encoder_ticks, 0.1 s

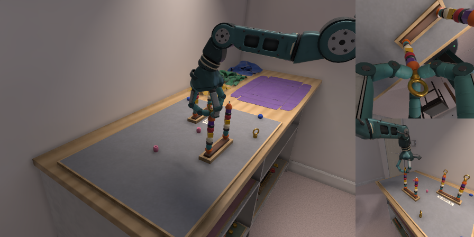R joints -10 38 57 5 -68 170, 590 97 170, -21 -7 -97, -92 -33 22, 11, tips 0 -13 135, 12 7 136, -12 7 136. Torso joints 836. Base. Camera 259 738 510, 52 -73 -44, -81 -59 2
1930,2481,2693,2102,1274,3981,11,0,-13,135,12,7,136,-12,7,136,836,0,0,2048

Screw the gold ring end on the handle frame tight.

1931,2479,2697,2115,1269,3953,0,0,-12,134,9,6,134,-9,6,135,836,0,0,2048
